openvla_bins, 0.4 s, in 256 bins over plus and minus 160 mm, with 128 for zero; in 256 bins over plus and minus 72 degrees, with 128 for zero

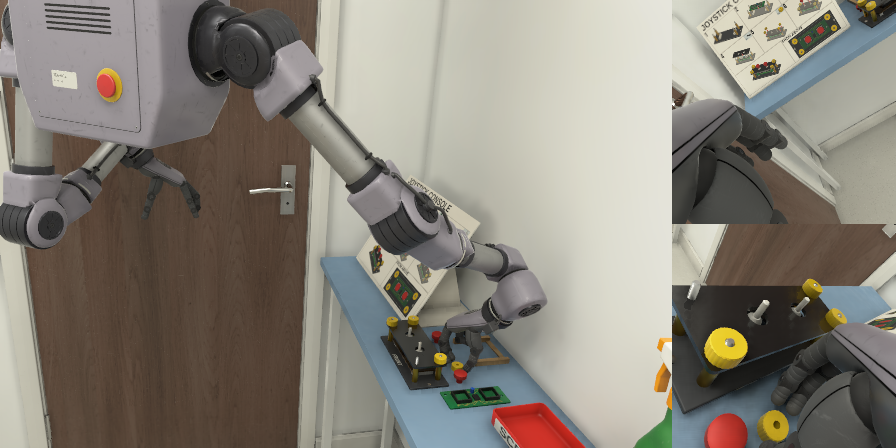R 258 290 1203, -6 94 34, -68 -29 67, 29, tips 15 25 124, 22 69 125, 5 69 125, -11 40 63, -27 37 56. L -400 -26 1379, -6 94 34, -94 7 -34, 96, tips 15 12 123, 26 -105 124, 5 -106 125, -16 -106 122, -40 -102 103. Base. Camera 1484, 6 -94 -34

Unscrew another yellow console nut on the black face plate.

130 109 120 125 165 141 80 128 128 128 128 128 129 128 128 128 128 128 129 128 128 129 128 128 128 128 128 128 255 128 128 128 128 128 128 128 128 128 128 128 128 128 128 128 128 128 128
